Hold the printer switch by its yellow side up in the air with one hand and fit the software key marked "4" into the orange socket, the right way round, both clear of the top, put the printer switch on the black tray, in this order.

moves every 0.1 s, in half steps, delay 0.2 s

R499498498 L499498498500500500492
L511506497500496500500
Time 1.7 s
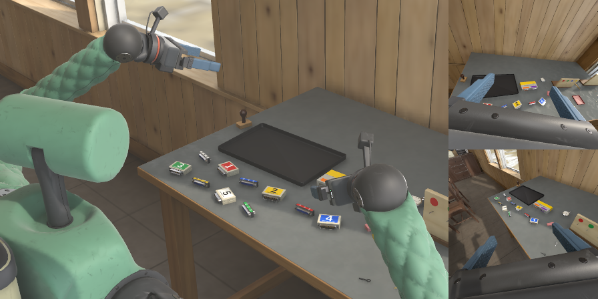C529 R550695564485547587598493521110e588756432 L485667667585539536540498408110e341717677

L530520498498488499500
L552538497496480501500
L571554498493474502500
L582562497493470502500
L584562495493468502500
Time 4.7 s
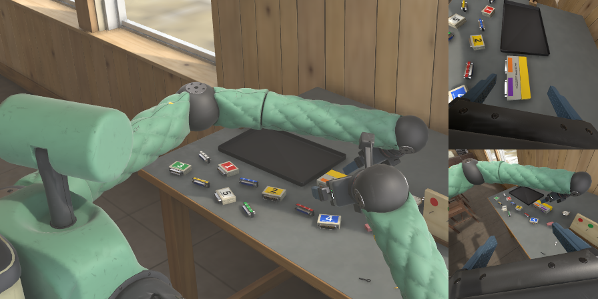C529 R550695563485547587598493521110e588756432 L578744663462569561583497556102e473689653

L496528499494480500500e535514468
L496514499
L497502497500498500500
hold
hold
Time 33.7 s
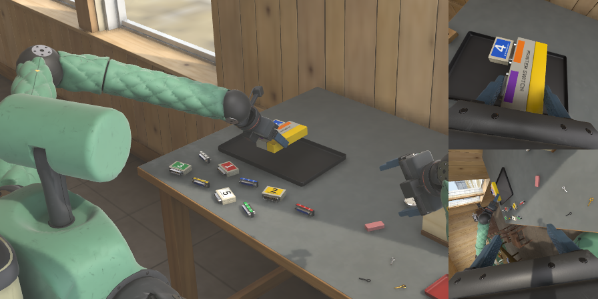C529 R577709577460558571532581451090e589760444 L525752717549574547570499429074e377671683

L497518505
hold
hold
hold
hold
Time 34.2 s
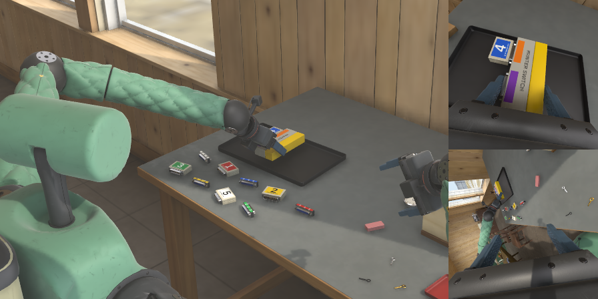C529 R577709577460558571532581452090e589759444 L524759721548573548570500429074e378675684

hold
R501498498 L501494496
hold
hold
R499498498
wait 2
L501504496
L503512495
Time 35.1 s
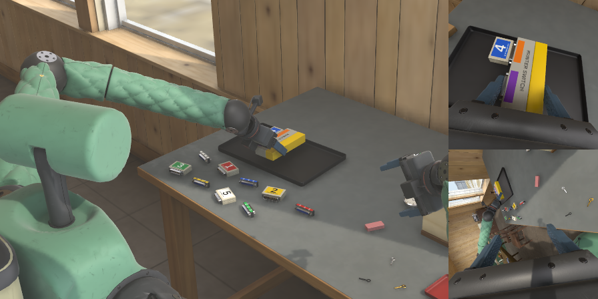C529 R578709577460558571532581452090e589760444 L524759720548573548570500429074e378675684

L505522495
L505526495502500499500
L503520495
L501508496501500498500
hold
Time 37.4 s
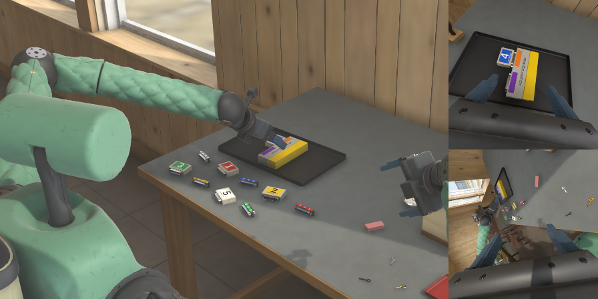C529 R578709577460558571532581452090e589759444 L521748714549572548570500429096e373672683

L482446483
L490468489
L495488495
hold
hold
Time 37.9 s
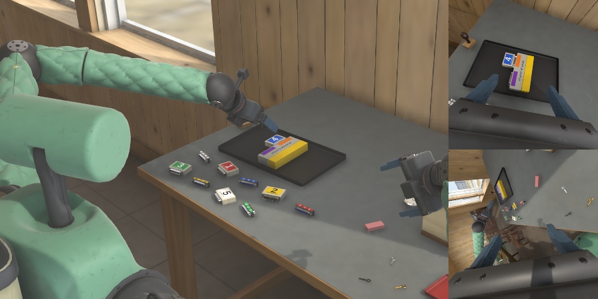C529 R578709577460558571532581452090e589760444 L516733709549572548570500429096e365666680

hold
hold
hold
hold
hold
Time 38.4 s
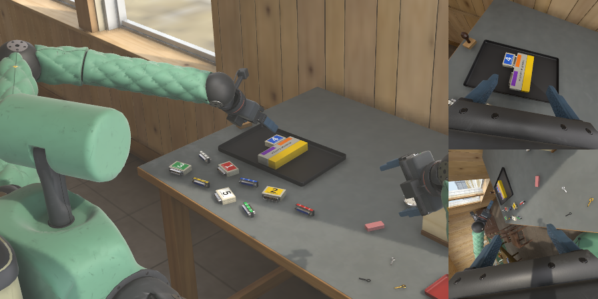C529 R578709577460558571532581452090e589760444 L516733710549573548570500429096e365666680

hold
hold
hold
hold
hold
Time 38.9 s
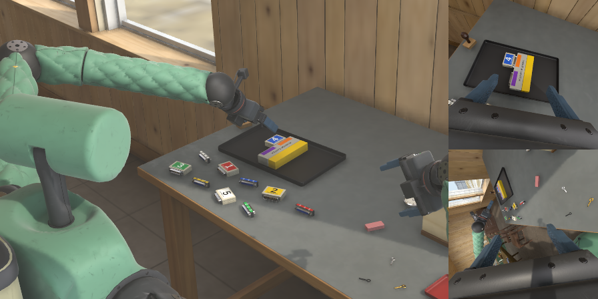C529 R578709577460558571532581452090e589760444 L516733710549573548570500429096e365666680

done
